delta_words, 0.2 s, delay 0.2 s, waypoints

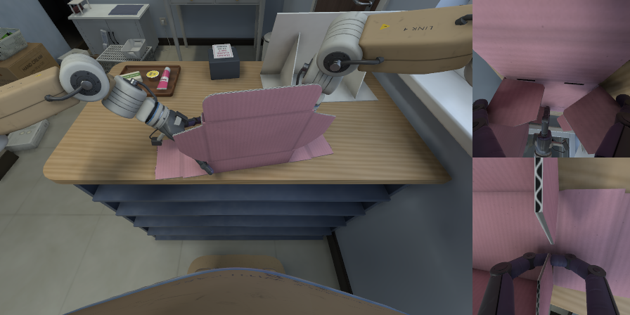R 133 448 357, -20 98 -3, 97 20 17, 0, tips 0 -9 128, 0 4 127. L -74 422 342, 69 72 3, -18 13 98, 126, tips 0 101 126, 0 -102 128. Base. Head 0 54. Camera 1310, 0 82 58, 100 0 0

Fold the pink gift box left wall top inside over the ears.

R down 3 tipaway 0t500512491i500483489 L right 2 up 1 near 2 tipaway 1t500493506i500511508 B500499500
